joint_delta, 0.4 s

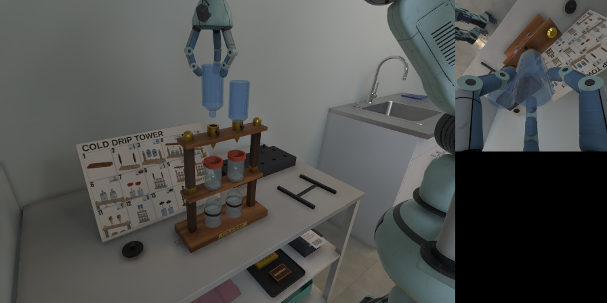R joints -43 30 53 -4 93 27, 430 378 493, 0 0 -100, 96 27 0, 50, tips 0 -32 146, 29 17 146, -29 17 146. Torso joints 308. Base. Camera -106 705 568, 74 -52 -42, -57 -82 3

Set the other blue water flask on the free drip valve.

R500489560500452503485t500515494i481488492m519488492 B500500500
